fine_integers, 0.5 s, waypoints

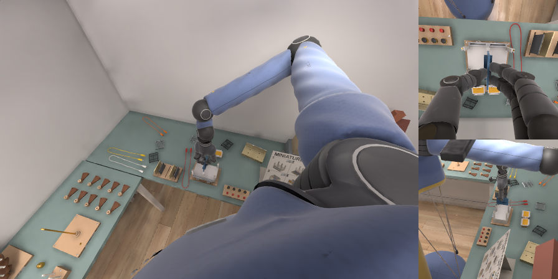R 504 -230 179, 2 2 -100, 72 69 3, 0, tips 0 -12 176, 15 10 178, -15 10 178. Base. Camera 122 -44 936, 53 -29 -79, -49 -87 0
50439,-22978,17910,12317,28772,422,0,0,-1153,17604,1517,970,17792,-1517,1036,17782,0,0,0

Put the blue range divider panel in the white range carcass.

50534,-23035,17039,12281,28696,545,0,0,-77,17123,1517,145,17455,-1517,282,17499,1,0,2
